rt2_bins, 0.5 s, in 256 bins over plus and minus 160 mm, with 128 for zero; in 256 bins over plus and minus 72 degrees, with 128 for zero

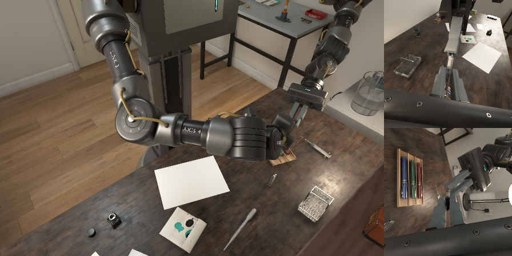R 519 72 177, -28 85 -45, -2 47 88, 9. L 501 125 160, 37 -82 -44, -93 -36 -10, 11. Base. Camera 823 -438 707, -60 37 -71, 52 85 0

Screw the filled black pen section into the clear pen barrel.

0 128 128 128 129 128 128 199 128 128 128 128 128 128 255 128 128 128
